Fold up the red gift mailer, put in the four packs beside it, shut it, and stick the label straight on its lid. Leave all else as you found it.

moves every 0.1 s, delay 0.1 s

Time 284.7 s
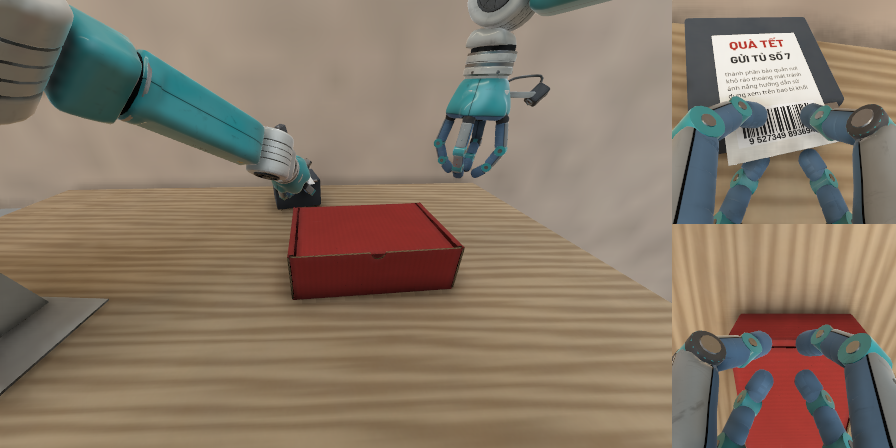C528 R551529348500600500436500423027t500480623i520500623m500520623r480500623e595467290 L477552396508552585559429538034t500524623i524500624m500476623r476500623e442489294 E500528

hold
hold
L500498498
hold
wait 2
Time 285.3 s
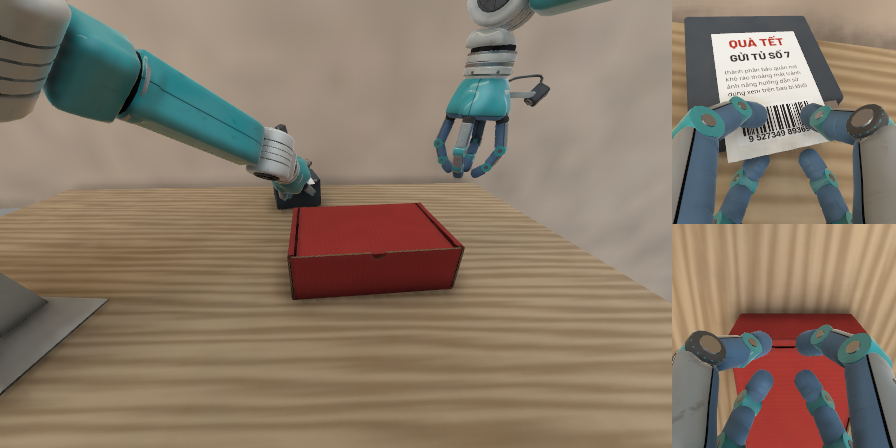C528 R551529348500600500436500423027t500480623i520500623m500520623r480500623e594467290 L477552395508552585559429538034t500524623i524500624m500476623r476500623e442489294 E500528

L500498500t500495500i494500500m500506500r506500500
hold
L500499500t500495500i494500500r506500500
L499499501t500495500i494500500m500506500r506500500
Lt500495500i494500500m500506500r506500500
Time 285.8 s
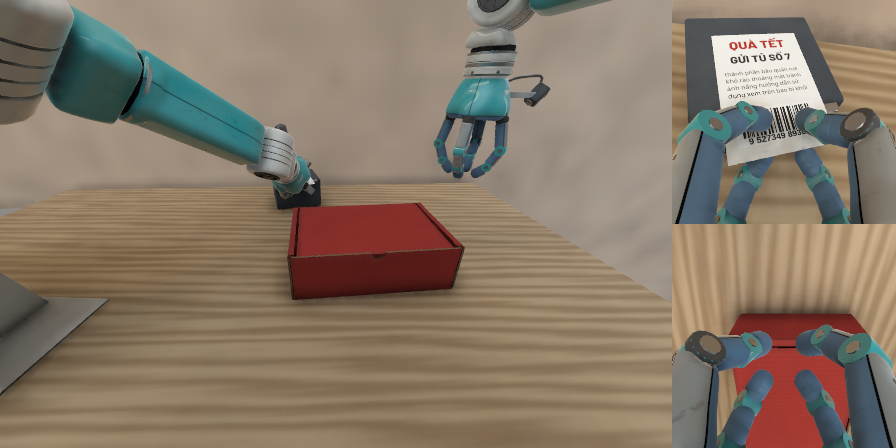C528 R551529348500600500436500423027t500480623i520500623m500520623r480500623e594467290 L477552396508552585559429538024t500519623i519500624m500481623r481500624e443490294 E500528

Lt500495500i494500500m500506500r506500500
Lt500495499i493500499m500506499r507500499
Lt500495499i493500499m500506499r507500499
Lt500495500i493500499m500506500r507500499
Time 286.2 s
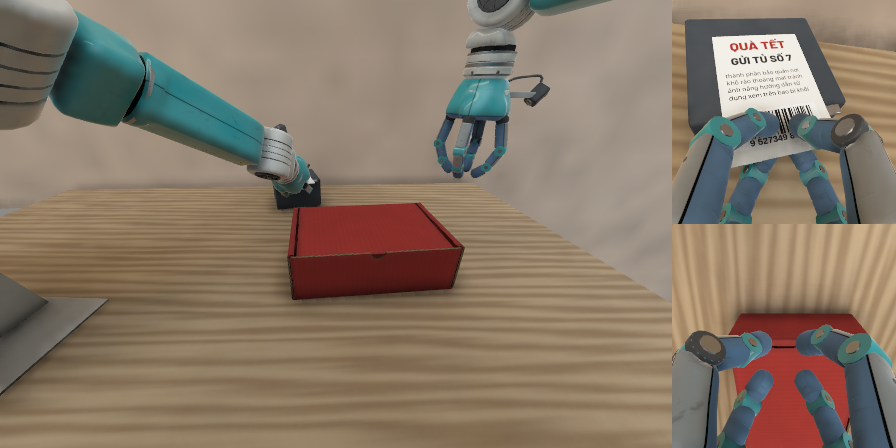C528 R551529348500600500436500423027t500480623i520500623m500520623r480500623e594467290 L477552396508552585559429538011t500512623i513500624m500488623r487500624e443490294 E500528

Li498500499m500505500r501500499
L501499499500501499500t500496501m500505500
Lt500495500m500501499
Lt500498500i496500498m500502499r502500499
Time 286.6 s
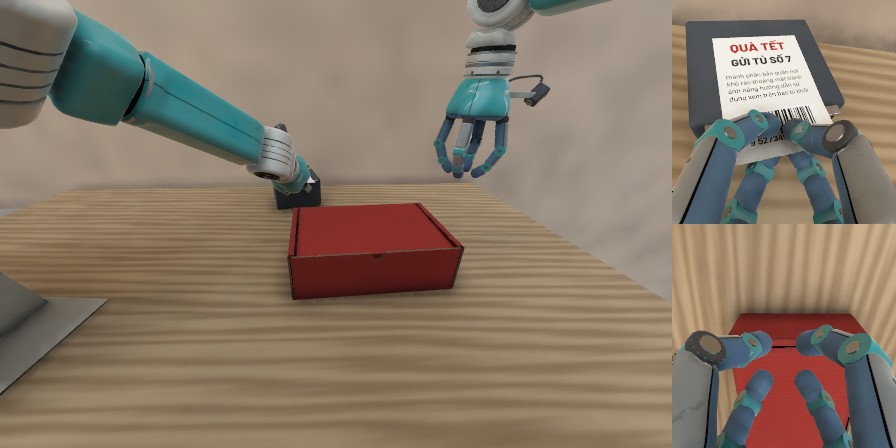C528 R551529348500600500436500423027t500480623i520500623m500520623r480500623e594467290 L477552396508552585559429537002t500508624i513500624m500492624r488500624e442490294 E500528

L500498499t500494496i487500494m500512494r512500495
L500493499t500489491i478500487m500520487r520500488
L500487498t500484489i472500482m500526482r525500483
L501480495i476500484m500524482r522500485
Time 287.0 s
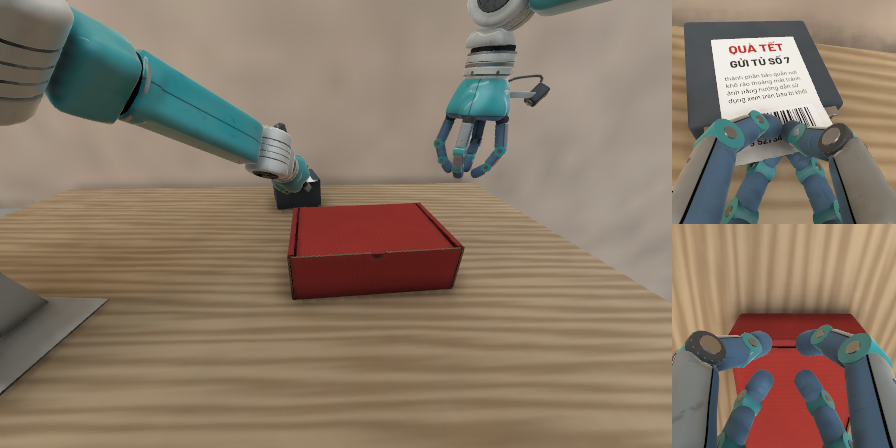C528 R551529348500600500436500423027t500480623i520500623m500520623r480500623e594467290 L477551396509552585559429537000t500506622i508500623m500494623r492500622e441487295 E500528

L502473492t500486491r520500487
L502469492t500491494i485500491m500516489r513500492
L503470490e489468504
L504463486e488462503
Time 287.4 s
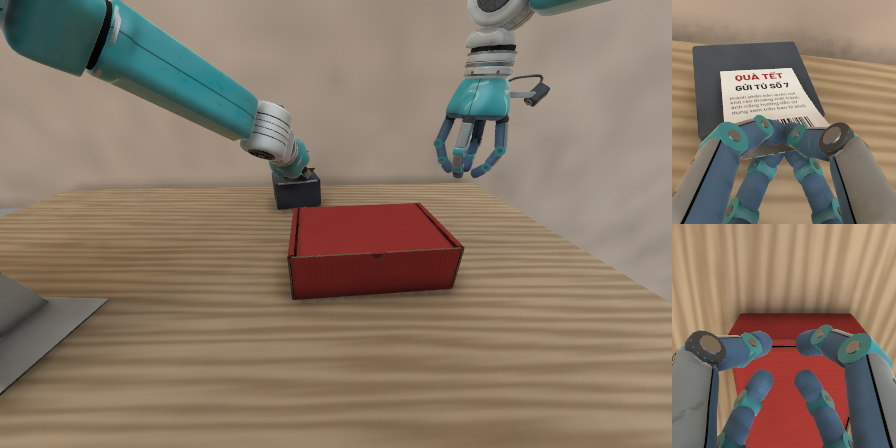C528 R551529348500600500436500423027t500480623i520500623m500520623r480500623e595467290 L478540394509552585559429537000t500506622i507500622m500494623r493500622e435474297 E500528

Re500499500 L506457480t500490494r513500492e486457500
L511459472500501500500i484500489m500518488r514500491e487459498
L518469466500502500500e492466496
L526483461499504500500t500488492i481500487m500520486r516500490
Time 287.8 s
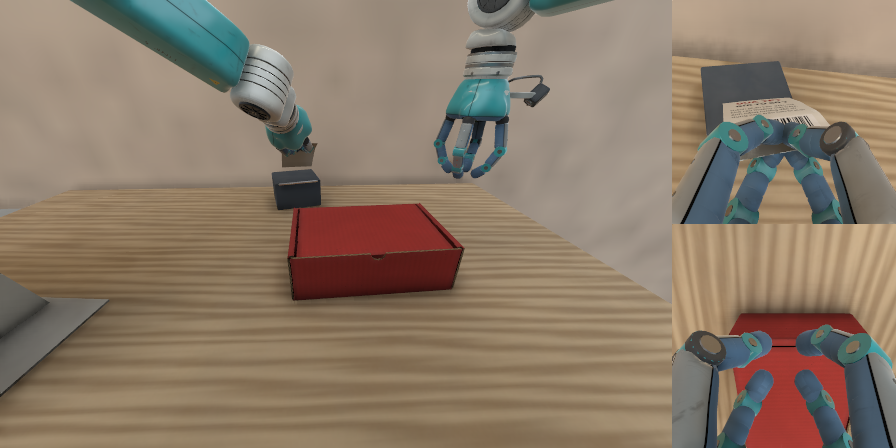C528 R551529348500600500436500423027t500480623i520500623m500520623r480500623e594467291 L482525384510551585560428537000t500506622i507500622m500494623r493500622e429458297 E500528

L531494458499505501500t500486491i479500485m500522484r518500488
L532499456500505501500t500488492i481500487m501520486r516500490
L533501456500505500500t500491494i484500490m501516489r512500493e512495499
L533502456500506500500e515496499
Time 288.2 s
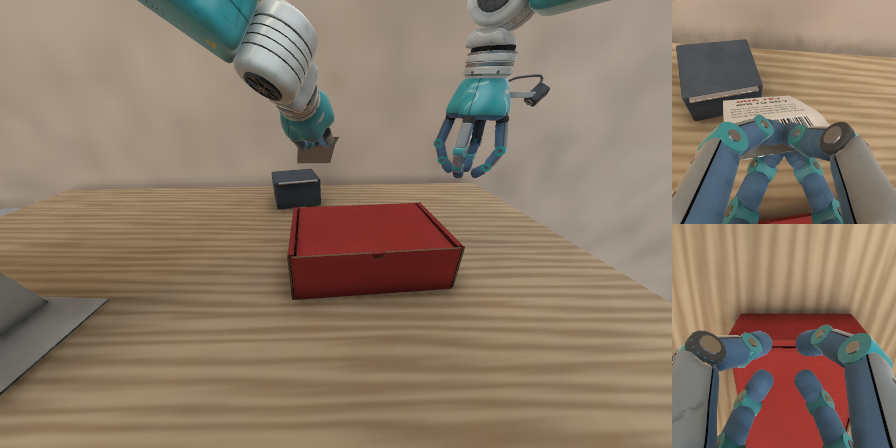C528 R551529348500600500436500423027t500480623i520500623m500520623r480500623e594467290 L494522366515552584562429533000t500506622i507500622m500494623r493500622e432453296 E500528

L533503456500506500500e517495498
L533502456500506500500
L531502459500505500500
L519501474500503500500
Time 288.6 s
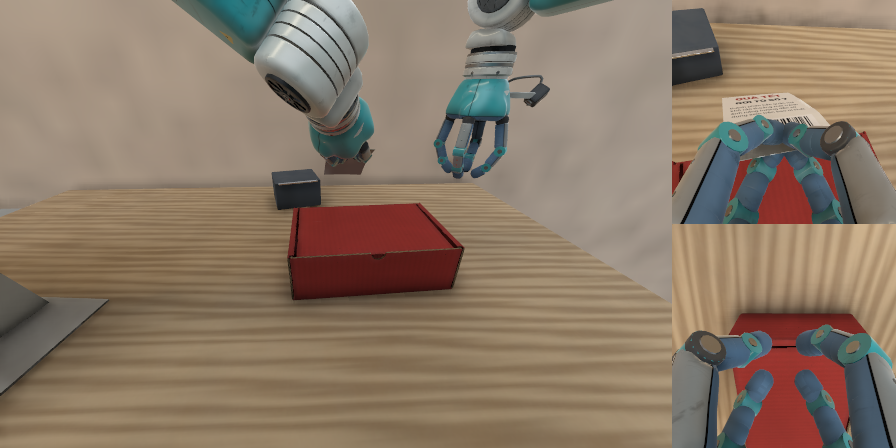C528 R551529348500600500436500423027t500480623i520500623m500520623r480500623e594467290 L509523347523552582565429527000t500506622i507500622m500494622r493500622e439452295 E500528

L507499491
L501498499
hold
L500501498i483500489m501516490
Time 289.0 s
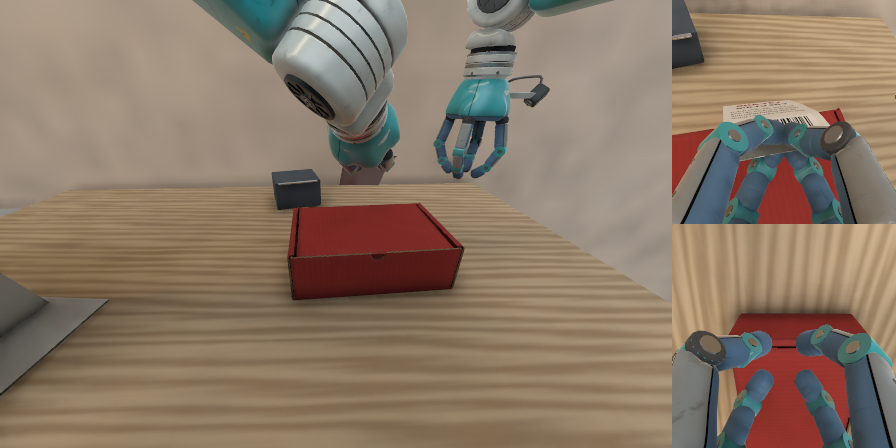C528 R551529348500600500436500423027t500480623i520500623m500520623r480500623e594467290 L512523343524552582565429526000t500506622i507500622m500494622r493500622e440452295 E500528

L500511495
L500523492
L501525490e506517502
L501520487e506513501
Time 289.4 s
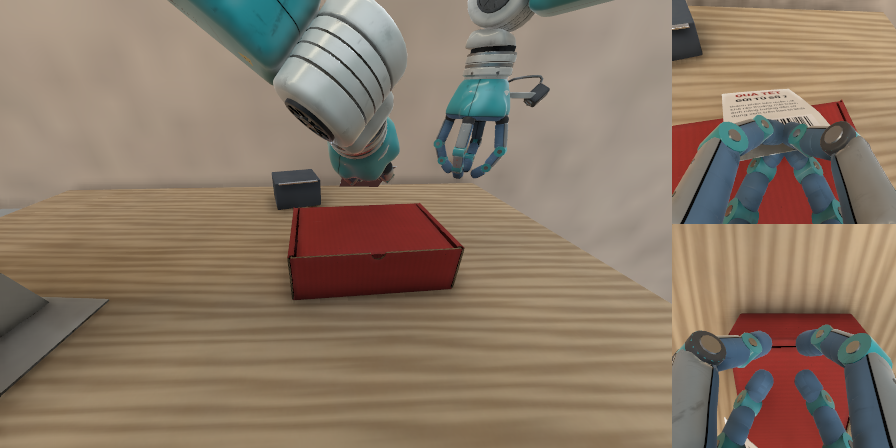C528 R551529348500600500436500423027t500480623i520500623m500520623r480500623e594467290 L512530340524552582565429526000t500506622i507500622m500494623r493500622e442458296 E500528

L501516485t500491495i483500488m501516490r511500494e505513501
L501514484m501516490e507510500
L501513485i482500488m501516490e506510500
L502512486m501516490e506511500
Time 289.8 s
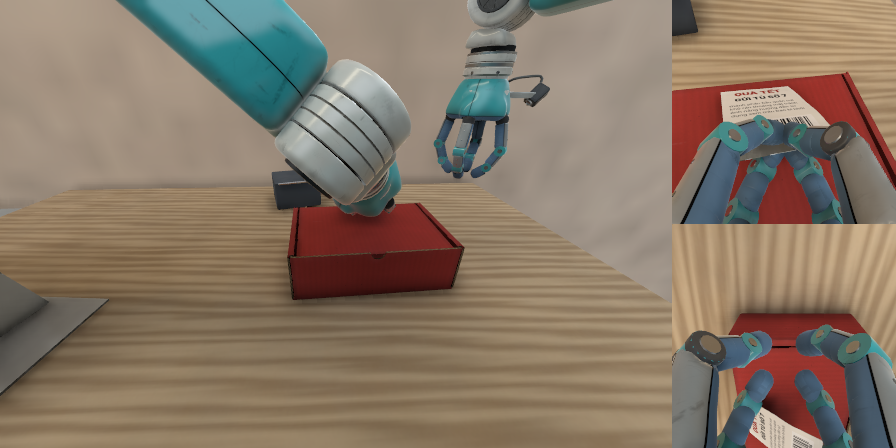C528 R551529348500600500436500423027t500480623i520500623m500520623r480500623e594467290 L512538334524552582565429526000t500506622i507500622m500494623r493500622e445462296 E500528

L501512487m501516490
L501510488m501516490
L501506492m502516490
Li482500487m502516490
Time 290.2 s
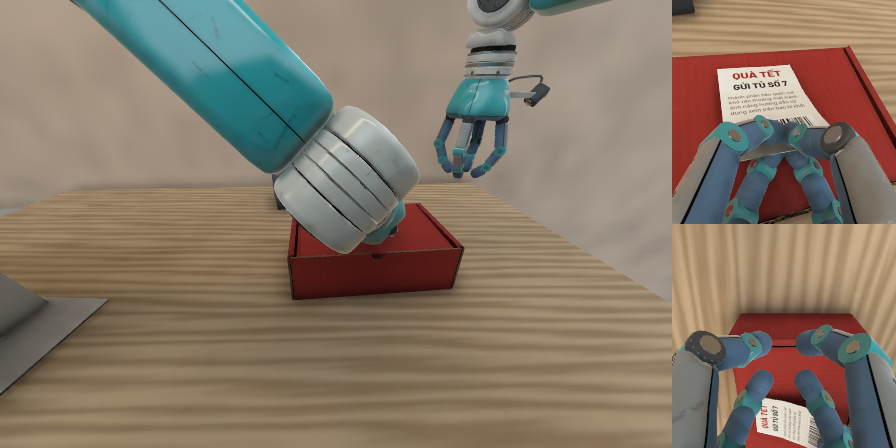C528 R551529348500600500436500423027t500480623i520500623m500520623r480500623e594467291 L513542329524552582565429526000t500506622i507500622m500494623r493500622e446466296 E500528

Lm502516490
Lm502516490
R496499499 Lm502516490
R477503498 Lm502516490
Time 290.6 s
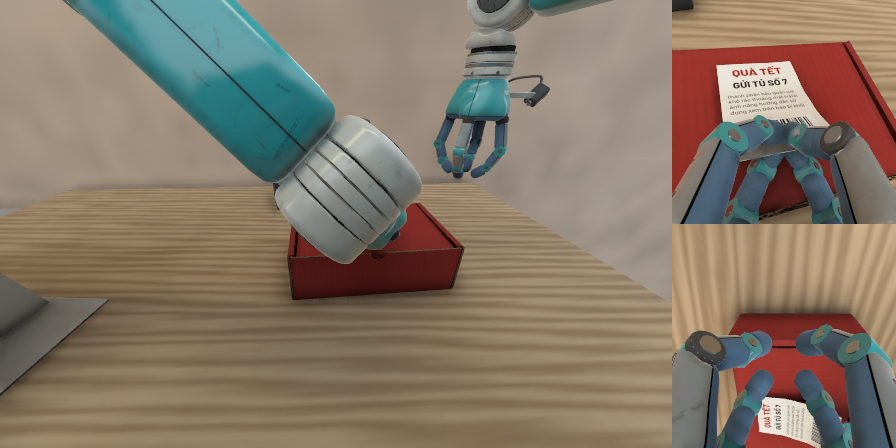C528 R550529348500600500436500423027t500480623i520500623m500520623r480500623e594467291 L513543329524552582565429526000t500506622i507500622m500494623r493500622e446466296 E500528

R457506497 Lm502516490
R446508496 Lm502516490
R446509495 Lm502516490
R446510495 Lm502516490r510500494
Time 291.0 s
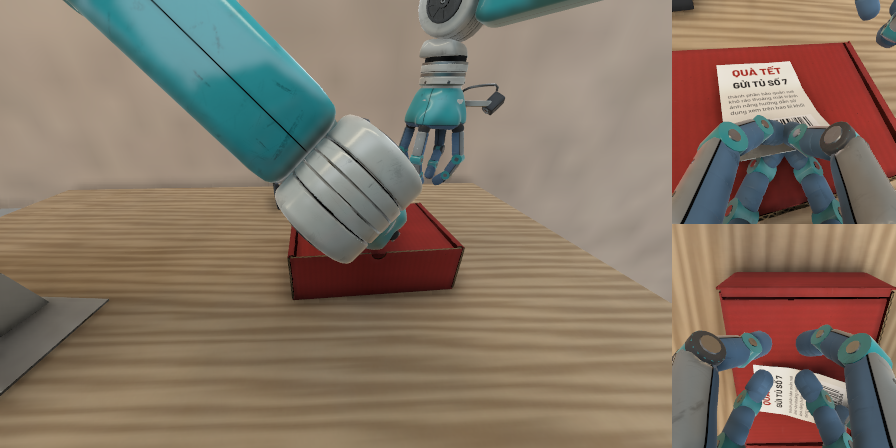C528 R530533347500600500436500423027t500480623i520500623m500520623r480500623e579470295 L513543329524552582565429526000t500506622i507500622m500494623r493500622e446466296 E500528

R448511496 Li481500486m502516490
R459519496 Lm502516490
R473528497 Lm502516490
R487527499 Lm502516490r510500495
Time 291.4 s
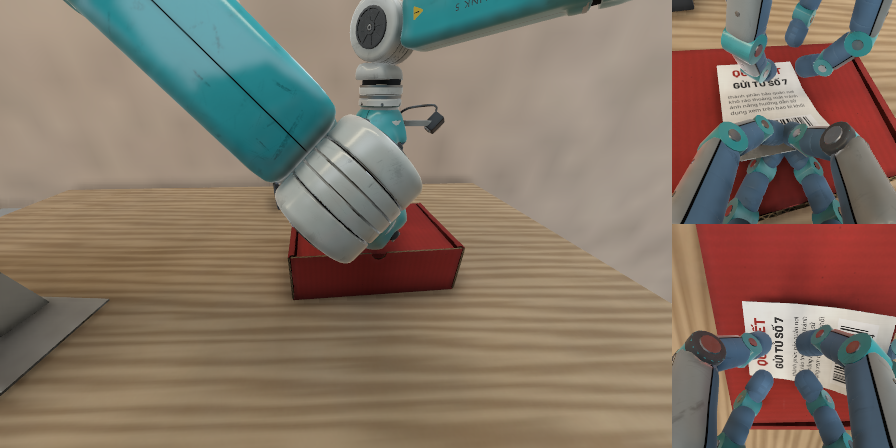C528 R512542346500600500436500423027t500480623i520500623m500520623r480500623e563475296 L513543329524552582565429526000t500506622i507500622m500494623r492500622e446466296 E500528

R496520499 Lt501491495m502516490
R500515499 Lt501491495m502516490
R500512499 Lm502516490
R500510499 L500498499t501489493i479500484m502518488r517500488
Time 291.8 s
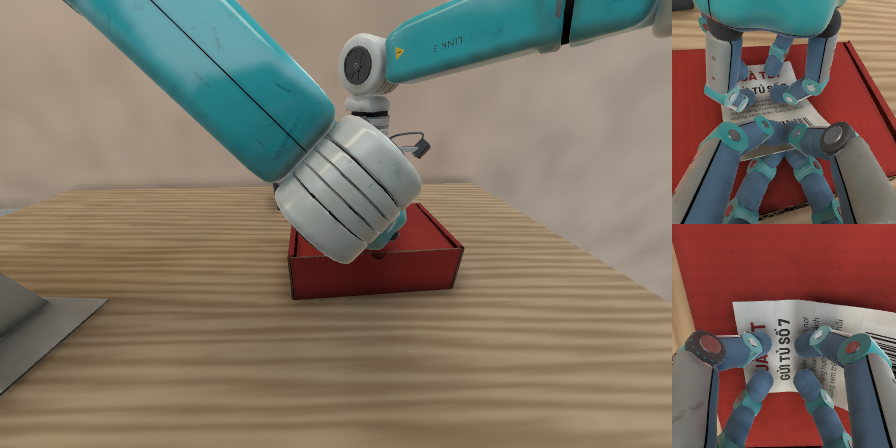C528 R511548347500600500436500423024t500480623i517500621m500517622r480500623e560479295 L513543329524552582565429526000t500506622i506500621m500494623r493500622e446466296 E500528

R501508498i504500502 Lt501488492i482500488m502520486r519500487
Ri505500502m500505502 Lt501486491i480500486m502522484r521500485
Ri506500503m500506503 Lt501486491m502522484r520500486
Ri507500503 Lm502522485
Rt500499501i508500504m500507504 Lm502522485
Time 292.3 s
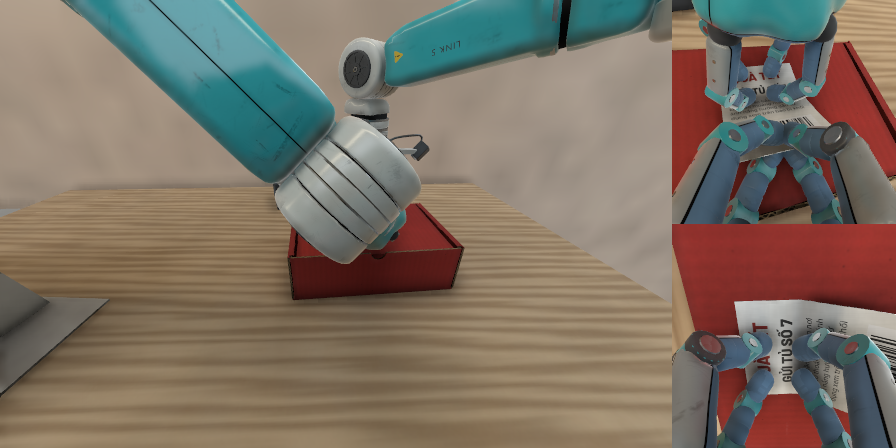C528 R511549347500600501436500423023t500480623i516500621m500517621r481500623e560479295 L513543329524552582565429526000t500506622i506500621m500494623r494500621e446466296 E500528

Rm500508504 Lt500490494i484500490m501517489r515500490
Ri509500504m500509504r498500501 Lt500496498i494500497m501506497r506500497
Ri510500504 Lt500501500i501500500m500499500r499500500
Ri511500504m500510504 Lt500502500i502500500m500498500r498500500
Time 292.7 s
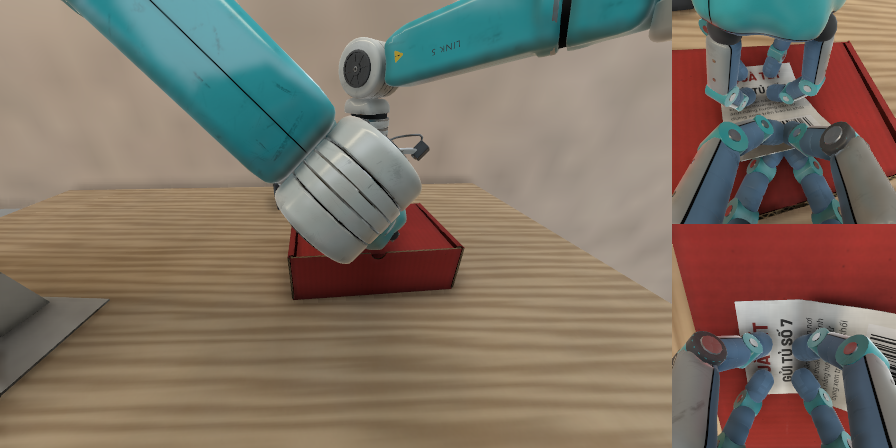C528 R511548347500600501436500423023t500480623i517500622m500517622r480500623e560479295 L513543329524552582565429526000t500507623i508500622m500493623r492500622e446466296 E500528

Ri512500504m500511504 Lt500503500i503500500m500497500r497500500
Lt500504499i503500499m500496499r496500499
Ri513500505m500512504 Lt500514500i512500500m500485499r486500500
Rt500498501i513500505m500512504r498500501 Li511500501m500483499r488500501
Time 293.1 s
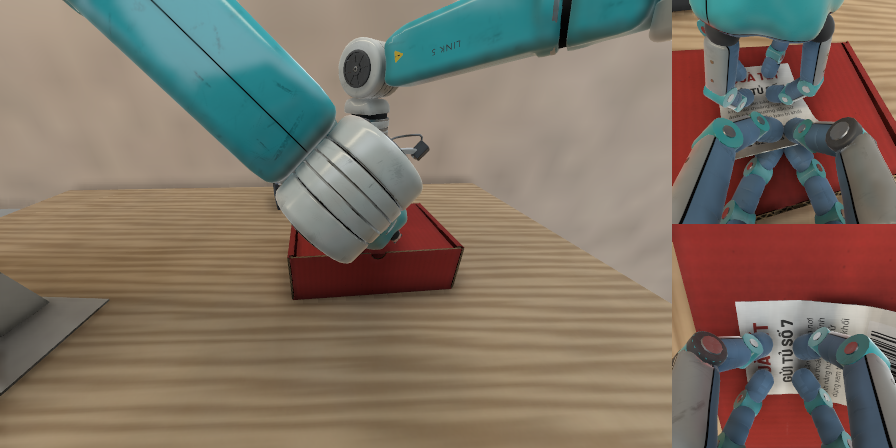C528 R511548347500600501436501423024t500481623i518500622m500518622r480500623e560479295 L513543329524552582565429526012t500513622i512500622m500487623r487500622e446466296 E500528

Ri513500504m500512504 Li510500502m500484499
Ri512500504m500512504 Li505500501m500489499
Rt500498501 Lm500493499
hold
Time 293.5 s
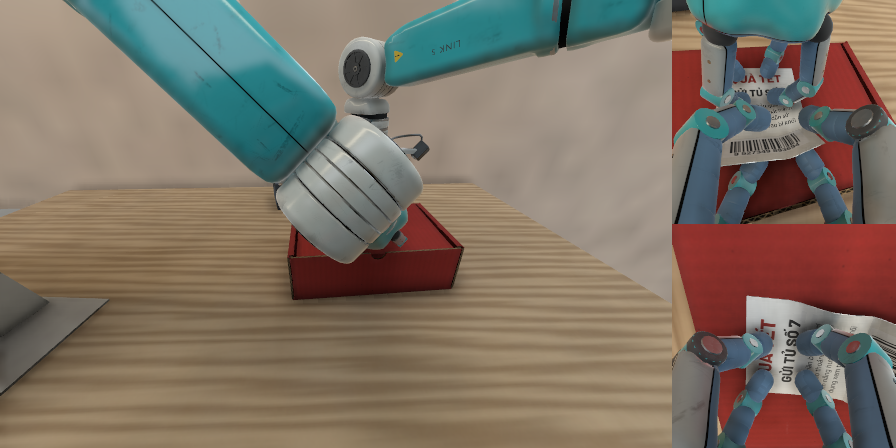C528 R511548347500600501436500423026t500480623i520500623m500520623r480500623e560479295 L513543329525552582565428525035t500522623i521500623m500474622r478500623e446466296 E500528

L498498498i501500500m500498500
Rr497500501 L500497490m500504501
Rt500497501i511500503 L502495482m500506501
L503495478m500506501
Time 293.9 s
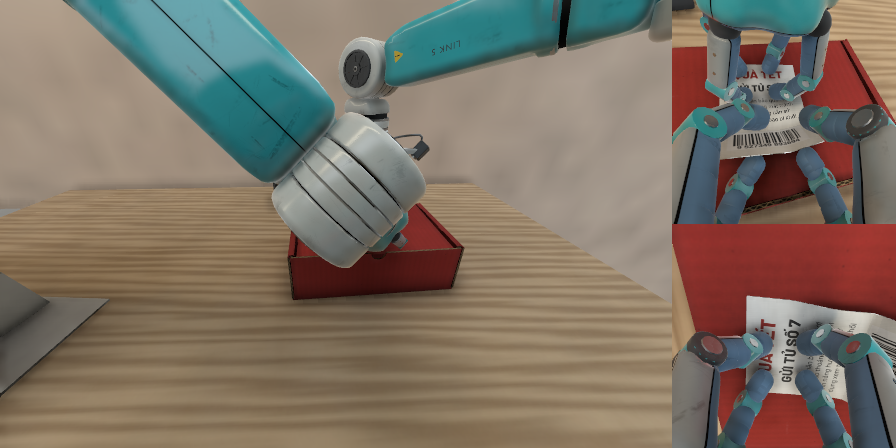C528 R511548347500600501436500423027t500480623i520500623m500520623r480500623e560479295 L513542325524552582565429526035t500523623i522500623m500474623r478500623e447466296 E500528

L500494478
Rm500510503e500505500 L483490481498497500500e493489501
R501505497 L465486485495494499500e477481503
R501490496 L456484489494493499500e468480503
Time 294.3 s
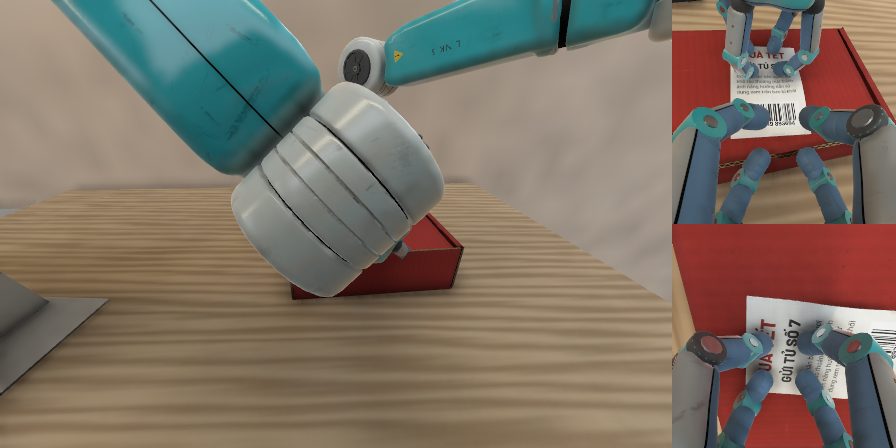C528 R511548347500600501436500423028t500480623i522500624m500522624r479500623e560479295 L506538317521554581564429531032t500523623i522500623m500477623r478500623e443461296 E500528

R501475491 L456483491495493499500e464481502
R503472477t500501500i499500500m500499500r501500500 L458481497495493499500e463481499
R505482460t500502499i492500497m500493497r502500499 L460480504495493499500e461479496
R504501465i491500497m500492497 L461479512495493498500e459477492
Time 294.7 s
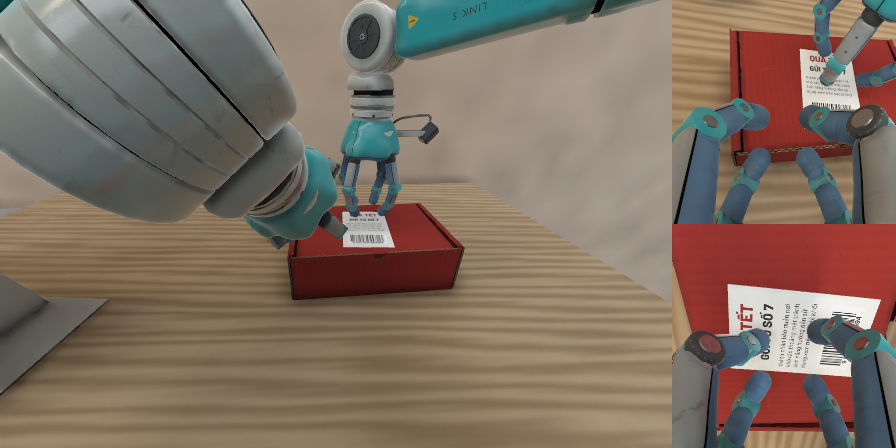C528 R512540337500600501436501423034t500479624i527500625m500527625r478500624e570473296 L487530316514560578559431543032t500523623i522500623m500477623r478500623e427453296 E500528

R502517481m500494498 L461479518494493498500
R500521492 L460478521494493499500
R500516497i498500500 L462478520495494499500
R501512499 L475485512497496499500
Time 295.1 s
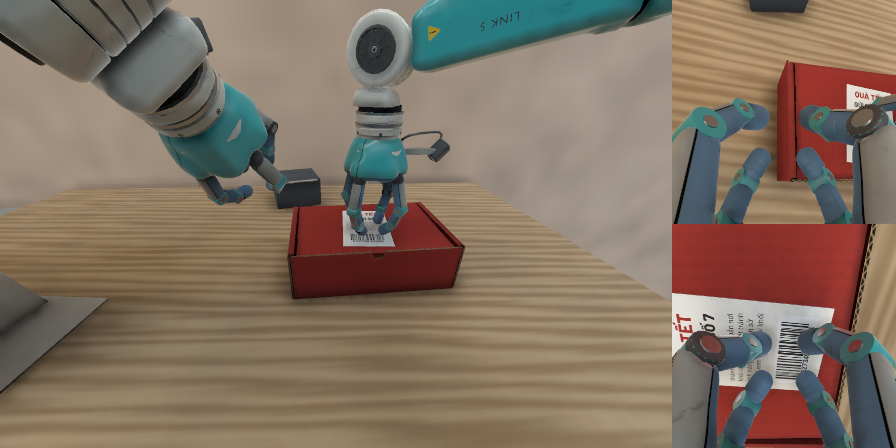C528 R512547332500600500436500423028t500480623i521500623m500521623r479500623e573476295 L470521325508567574553434554032t500523623i522500623m500477623r478500623e407443290 E500528

R500511499 L490493504
R500507499
hold
R500507499
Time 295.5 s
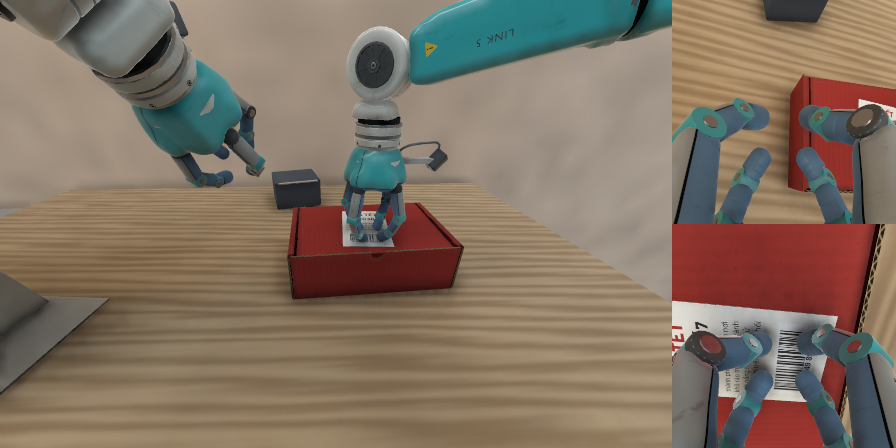C528 R512548332500600501436501423027t500480623i521500623m500521623r480500623e572477296 L468520326507567574551434555032t500523623i522500623m500477623r478500623e405442289 E500528

Rr500500501
hold
Rt500499501m500499500
Ri499500500
hold
L500500501
Rr499500501 L500500502
Le503496500
Rt500499501
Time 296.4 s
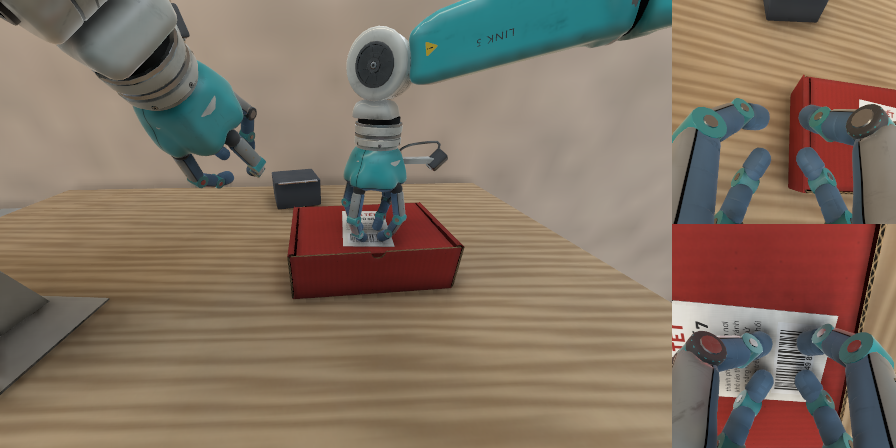C528 R512549332500600501436501423026t500480623i521500623m500520623r480500623e572477296 L468520327507567574551434555032t500523623i522500623m500477623r478500623e405442289 E500528

hold
hold
R501507499499498500500i498500500
R502507499499496500500
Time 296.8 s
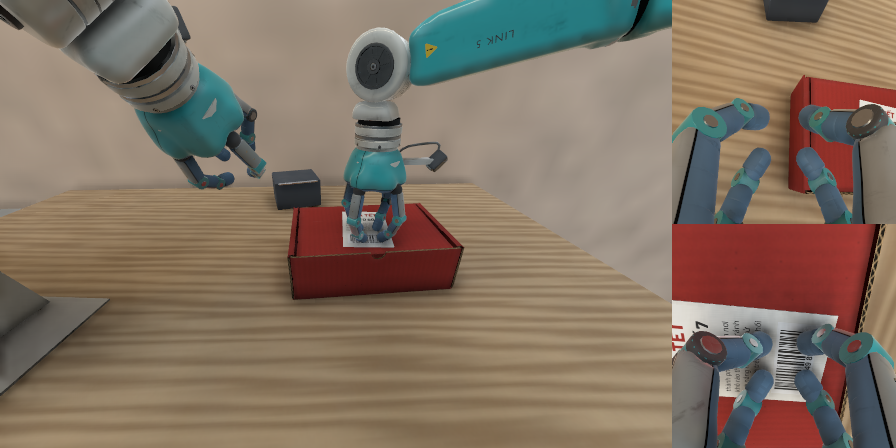C528 R512549333500600501436501423026t500480623i520500623m500520623r480500623e572477296 L468521327507567574552434555032t500523623i522500623m500477623r478500623e405441289 E500528

R502507499499495500500t500498501
R503507499499495500500m500501500
R503507499499495500500
R504507499499495499500t500497502i501500501
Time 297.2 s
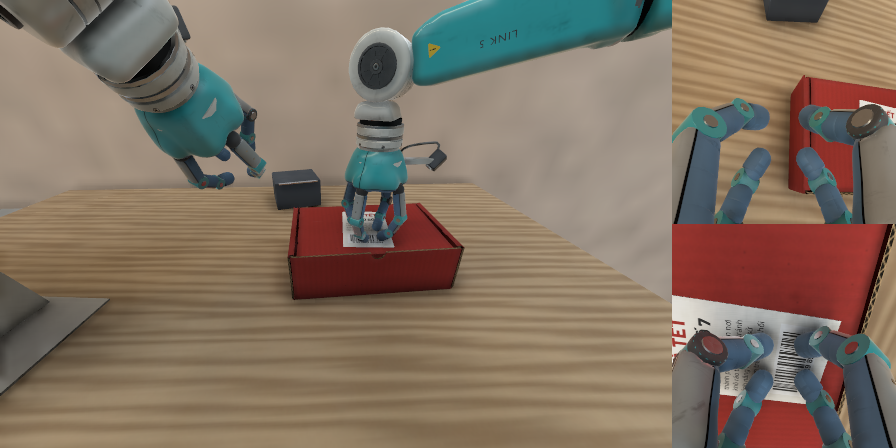C528 R513549333499600501442501419025t500481623i518500623m500520623r480500623e573477296 L468521327507567574551434555032t500523623i522500623m500477623r478500623e405441289 E500528

Rt500496502i502500501m500501501
hold
Rt500495502i503500501
hold
Rt500494502i504500501
R503505499
R503503499i504500501
R503501499t500494502r499500501
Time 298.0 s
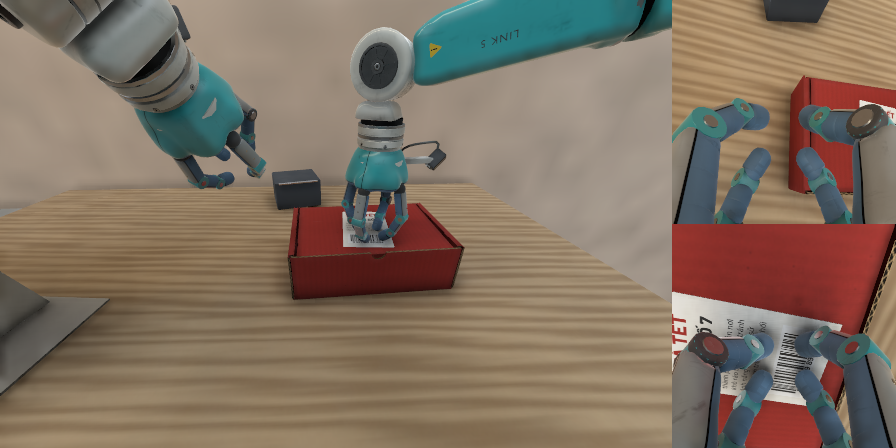C528 R513549333499600501444501417026t500481623i520500623m500520623r479500623e573477295 L468521327507567574551434555032t500523623i522500623m500477623r478500623e406441289 E500528

R502497500t500494502i503500501
R501489508i501500500r500500501
R498480517i499500500r501500500
R494482527t500503499i498500499m500500499r501500499
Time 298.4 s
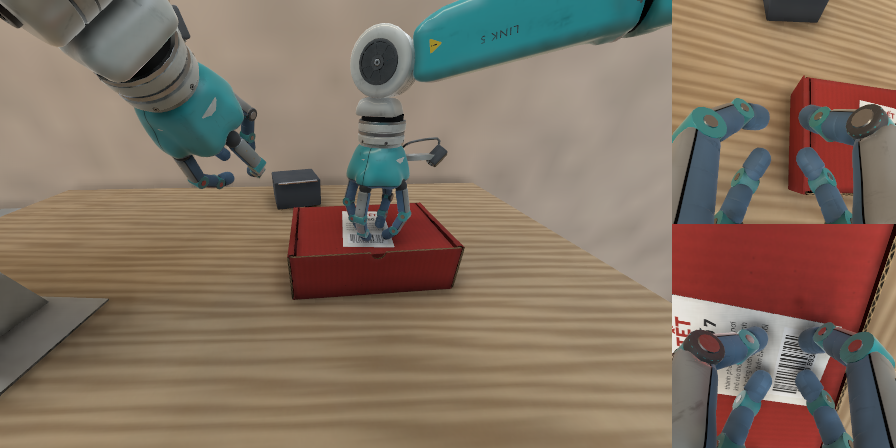C528 R513546335500600500444500417032t500475625i522500624m500521624r479500624e571475295 L468520327507567574552434555032t500523623i522500623m500477623r478500623e405441289 E500528

R493490531t500504498 L500499499
R496495521t500504498
hold
R501498500t500501500
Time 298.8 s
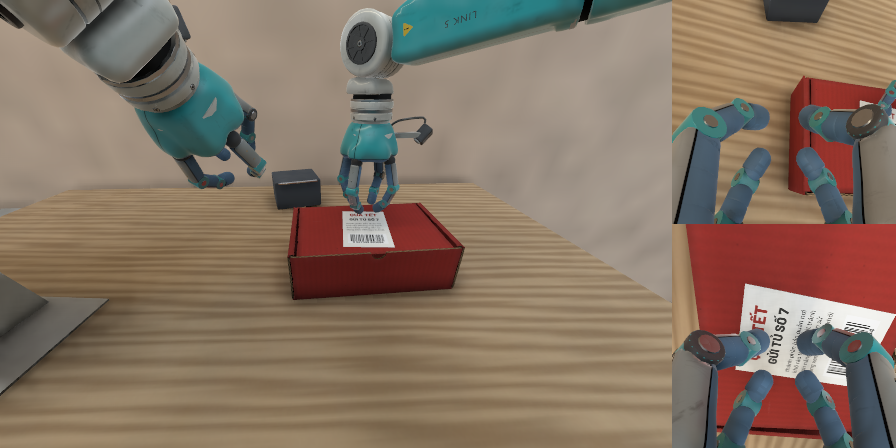C528 R511542345500600500444500417028t500479623i521500623m500521623r480500623e563475295 L468521327507567574551434555032t500523623i522500623m500477623r478500623e406441289 E500528

hold
R500501500
R500510500
R501518500
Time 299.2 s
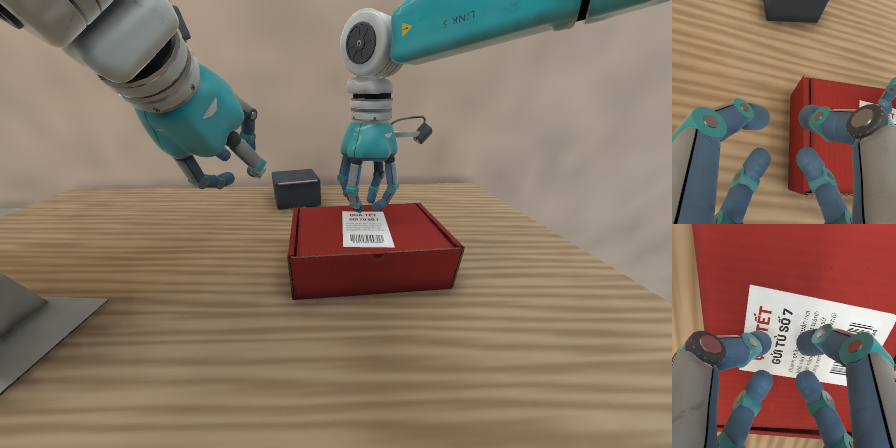C528 R511543345500600500444500417028t500479623i521500623m500521623r480500623e563476295 L468521327507567574551434555032t500523623i522500623m500477623r478500623e406441289 E500528

R501518500
R500513500
R500508499
hold
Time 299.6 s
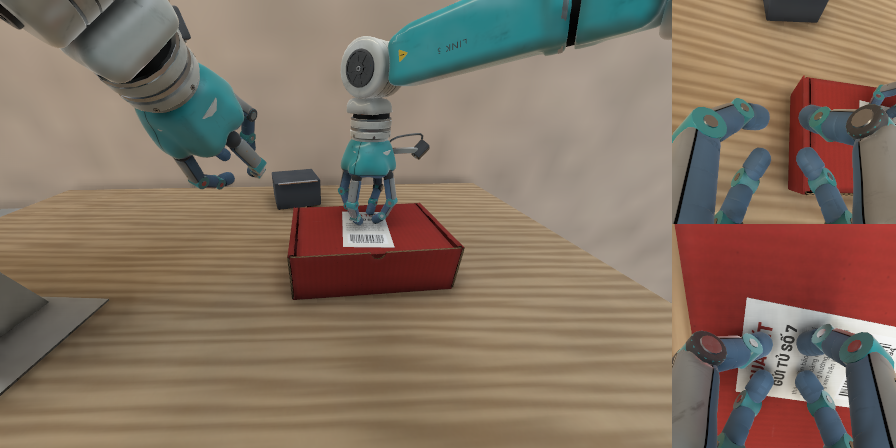C528 R512549346500600501444501417027t500480623i520500623m500521623r480500623e562479296 L468521327507567574552434555032t500523623i522500623m500477623r478500623e405441289 E500528

Rm500500501
Ri500500501r499500501
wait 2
R500487498t500488501i510500501m500510501r489500501 L499497500t500509500i509500500m500491500r490500500
R502467498t500477500i521500500m500521500r477500500 L498495500t500517500i518500500m500483500r482500500
